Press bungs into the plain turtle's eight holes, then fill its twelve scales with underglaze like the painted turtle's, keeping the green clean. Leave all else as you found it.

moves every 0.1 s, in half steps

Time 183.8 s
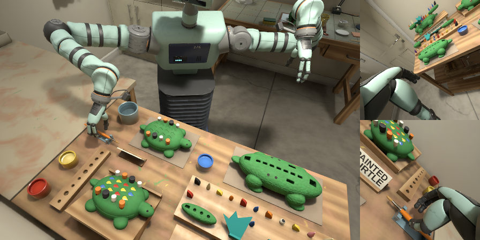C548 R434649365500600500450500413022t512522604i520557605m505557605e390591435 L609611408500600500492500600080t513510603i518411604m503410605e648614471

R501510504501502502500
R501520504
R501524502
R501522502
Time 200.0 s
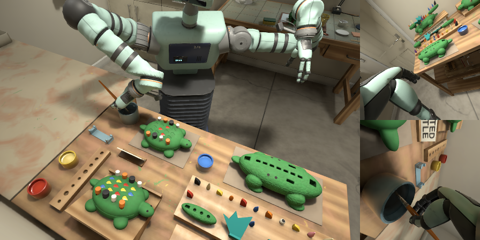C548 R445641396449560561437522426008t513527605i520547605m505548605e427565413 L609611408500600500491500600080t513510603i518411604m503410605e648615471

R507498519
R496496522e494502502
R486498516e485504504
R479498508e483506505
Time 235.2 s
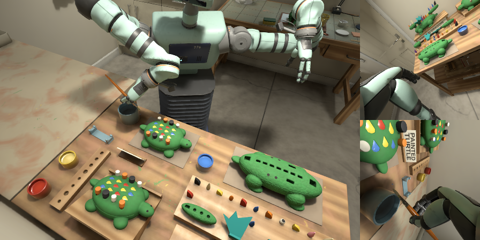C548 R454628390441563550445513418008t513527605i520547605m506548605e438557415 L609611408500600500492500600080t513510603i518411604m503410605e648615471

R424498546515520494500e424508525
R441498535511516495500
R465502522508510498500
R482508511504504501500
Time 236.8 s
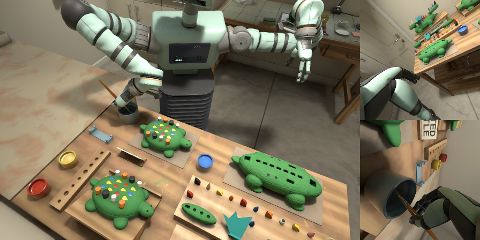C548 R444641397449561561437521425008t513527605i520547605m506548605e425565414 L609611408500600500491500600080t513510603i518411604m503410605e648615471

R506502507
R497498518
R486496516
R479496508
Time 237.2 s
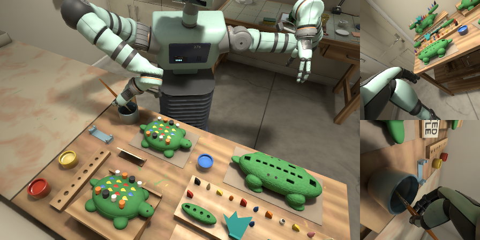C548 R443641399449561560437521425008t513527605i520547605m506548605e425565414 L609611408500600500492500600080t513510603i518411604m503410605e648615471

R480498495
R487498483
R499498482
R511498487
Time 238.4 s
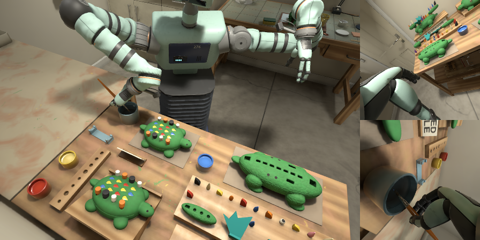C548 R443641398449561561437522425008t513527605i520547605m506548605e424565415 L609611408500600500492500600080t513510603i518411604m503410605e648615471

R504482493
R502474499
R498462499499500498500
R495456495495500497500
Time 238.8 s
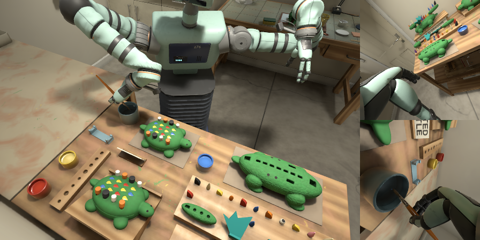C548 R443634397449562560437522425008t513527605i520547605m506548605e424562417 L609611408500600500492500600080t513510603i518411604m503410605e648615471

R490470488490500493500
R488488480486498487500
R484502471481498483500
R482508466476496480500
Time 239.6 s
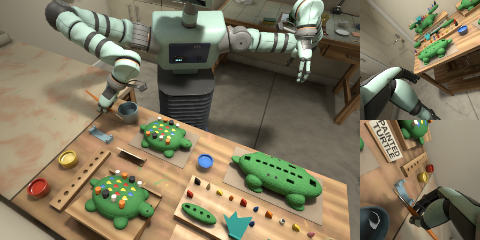C548 R437637381469589534445512418008t513527605i520547605m506548605e405572426 L609611408500600500492500600080t513510603i518411604m503410605e648615471

R484520459473496478500
R486524458473496478500
R486526458473496478500
R487528460476496480500
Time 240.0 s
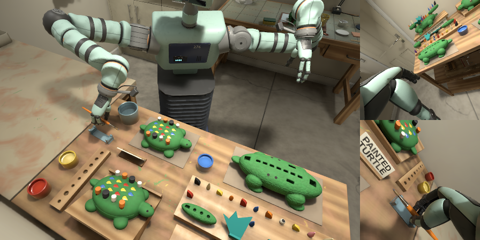C548 R435643371484598515448504415008t513527605i520547605m506548605e397580430 L609611408500600500492500600080t513510603i518411604m503410605e648615471

R491526467481496483500
R494524477484498486500
R497524488
R499522496497500497500
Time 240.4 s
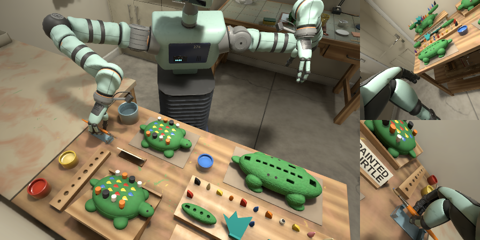C548 R434649366492599506449501414008t513527605i520547605m506548605e394584431 L609611408500600500492500600080t513510603i518411604m503410605e648615471

R502512499
hold
hold
hold
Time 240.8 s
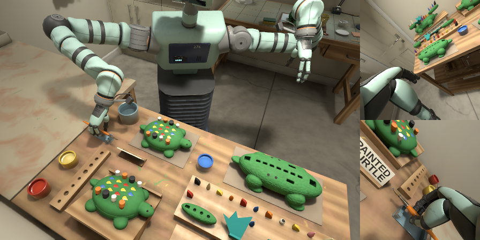C548 R434650365492600505449501414008t513527605i520547605m506548605e394585431 L609611408500600500492500600080t513510603i518411604m503410605e648615471

hold
hold
hold
hold
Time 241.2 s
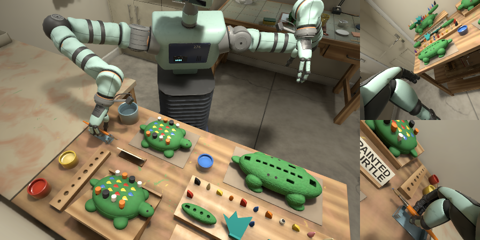C548 R434650365492600505449501414008t513527605i520547605m506548605e394585431 L609611408500600500492500600080t513510603i518411604m503410605e648615471

R503506503498498501500
R503516503499498502500
R501518502
R501516502i500499500
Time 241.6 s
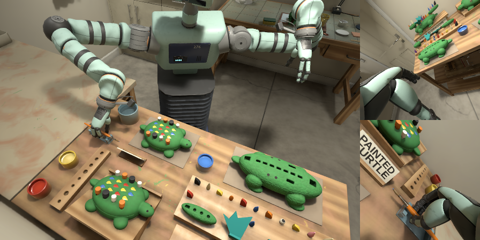C548 R434654366491599505450500413008t513527605i520547605m506548605e395585430 L609611408500600500492500600080t513510603i518411604m503410605e648615471

R499510502t500501500m500499500
R499502502500498500500t500499500i500501500m500501500
Rt500498500i500501500m500502500
Rt500498500i500502500m500503500
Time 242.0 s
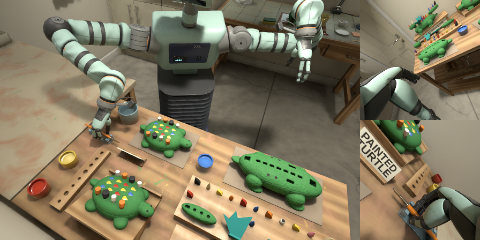C548 R434655366491599505451500413010t513526605i520549606m506549605e395586429 L609611408500600500492500600080t513510603i518411604m503410605e648615471

Rt500497500i500503500m500503500
Rt500495500i500507500m500506500
Rt500497500i500507500m500506500
hold
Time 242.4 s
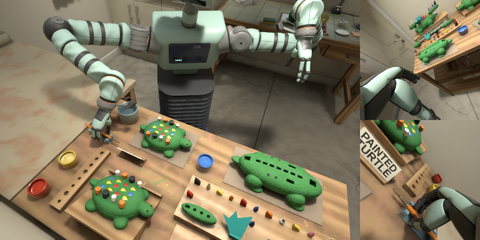C548 R434655366491599505451500413021t513522605i520555606m506555605e395586429 L609611408500600500492500600080t513510603i518411604m503410605e648615471

Rt500500499m500502500
hold
hold
R501494502
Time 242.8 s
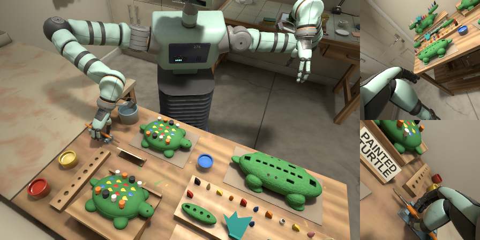C548 R434655366491599505451500413022t513522604i520556606m506556605e395586429 L609611408500600500492500600080t513510603i518411604m503410605e648615471

R501486502
R499476502
R497460505
R496446509500498500500
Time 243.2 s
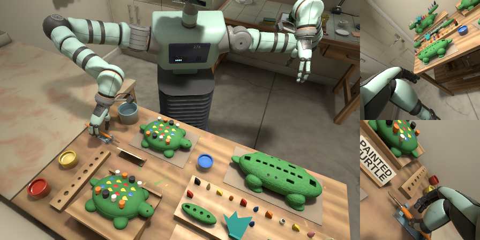C548 R434649366491599505451500413022t513522604i520556606m506556605e394585431 L609611408500600500492500600080t513510603i518411604m503410605e648615471

R496446524499492498500
R492450540499486498500
R488446555499480498500
R487440566499476496500
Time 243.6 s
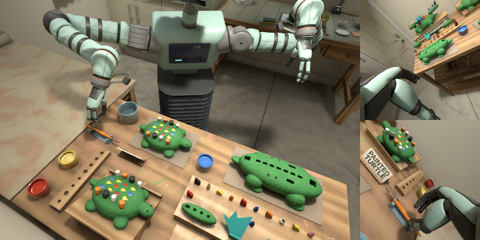C548 R433637376492600503462500407022t513522604i520556606m506556605e388586443 L609611408500600500492500600080t513510603i518411604m503410605e648615471

R486436570501476496500
R486436570501476496500
R489444563501478496500
R492452552501482496500
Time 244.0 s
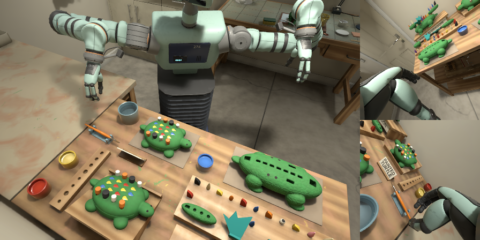C548 R430624390495600501479500402022t513522604i520556606m506556605e383592461 L609611409500600500492500600080t513510603i518411604m503410605e648615471

R493466535501486498500
R496480522502492499500
R499488511500496500500
R499494504
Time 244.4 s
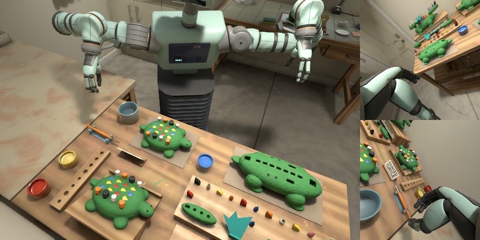C548 R429621394496600501485500401022t513522604i520556606m506556605e382595466 L609611408500600500492500600080t513510603i518411604m503410605e648615471

hold
hold
hold
hold
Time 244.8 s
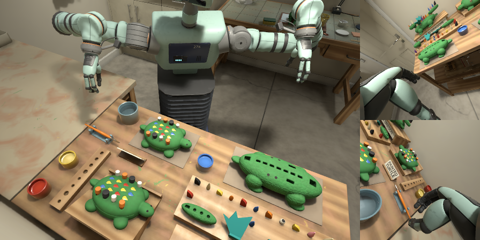C548 R429621394496600501485500401022t513522604i520556606m506556605e382595467 L609611408500600500492500600080t513510603i518411604m503410605e648615471

hold
hold
hold
hold
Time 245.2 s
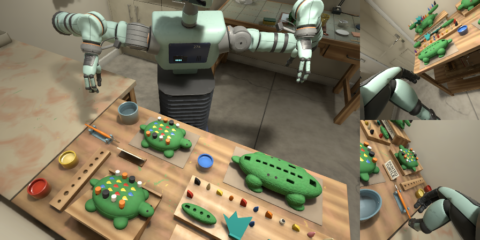C548 R429621394496600501485500401022t513522604i520556606m506556605e382595467 L609611408500600500492500600080t513510603i518411604m503410605e648615471

hold
hold
hold
hold
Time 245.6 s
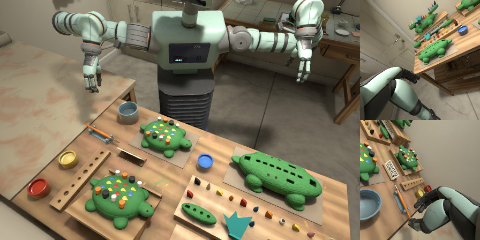C548 R429621394496600501485500401022t513522604i520556606m506556605e382595467 L609611408500600500492500600080t513510603i518411604m503410605e648615471

hold
hold
hold
hold
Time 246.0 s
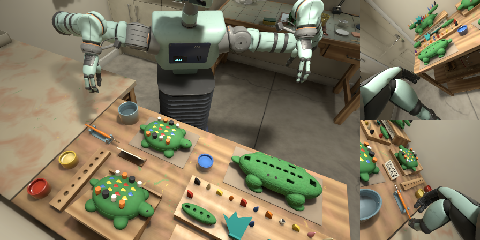C548 R429621394496600501485500401022t513522604i520556606m506556605e382595467 L609611408500600500492500600080t513510603i518411604m503410605e648615471

done
